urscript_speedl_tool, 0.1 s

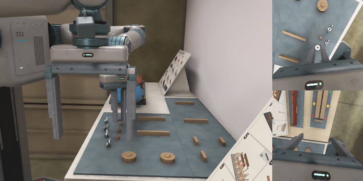R -79 184 399, 0 100 0, -100 0 3, 128. L -57 296 763, 1 100 -1, -88 0 -48, 21. Base. Camera 360, 0 24 97, 100 -2 0

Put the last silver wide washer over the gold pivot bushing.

speedl(in_tool([0.000, 0.000, 0.000, 0.00, 0.00, 0.00]), a=5) # right
rq_move(0) # right
speedl(in_tool([-0.200, -0.117, -0.010, 0.00, 0.00, 0.00]), a=5) # left
rq_move(255) # left
set_base([0.000, 0.000, 0.00])
